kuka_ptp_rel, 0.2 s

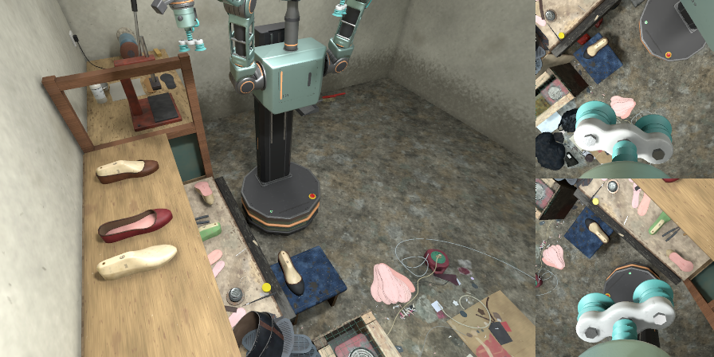R joints 164 1 -46 61 52 -110 120, 382 -498 1406, 12 2 -99, -55 -83 -9, 40. L joints 163 -1 50 54 -21 -111 105, 389 -14 1442, -2 -13 -99, -61 78 -9, 40. Torso joints 630. Camera 1227 -645 1720, -65 29 -71, 41 91 -1

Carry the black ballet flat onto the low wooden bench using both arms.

R: PTP_REL {A1 0.05, A2 -0.01, A3 -0.02, A4 0.06, A5 0.05, A6 0.02, A7 -0.07}
L: PTP_REL {A1 -0.02, A2 -0.11, A3 0.20, A4 -0.30, A5 0.13, A6 -0.20, A7 0.05}
SET_torso({t1 -12.7})
